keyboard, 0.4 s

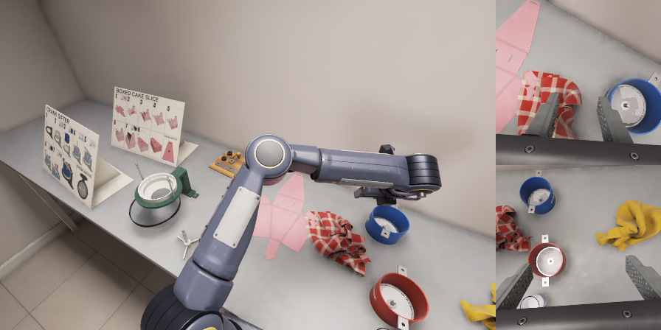R 493 366 119, 20 86 46, 91 1 -42, 110. L 356 522 446, 2 87 49, 100 0 -5, 44. Base. Head 35 42. Camera 723, 0 67 74, 100 0 0

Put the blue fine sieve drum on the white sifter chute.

L> d75 f35 s14 q9
